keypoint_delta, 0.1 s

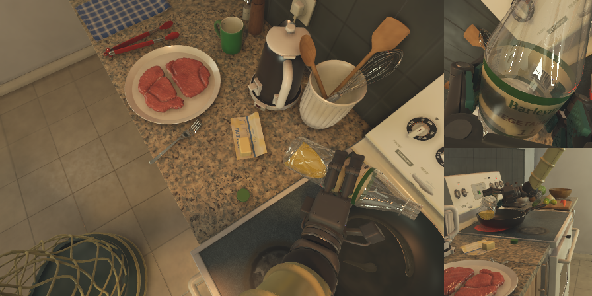R 241 486 145, 53 24 82, 20 90 -39, 75. Camera 664, -3 92 39, 100 3 0

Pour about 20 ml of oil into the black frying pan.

R505507477507496493483494515
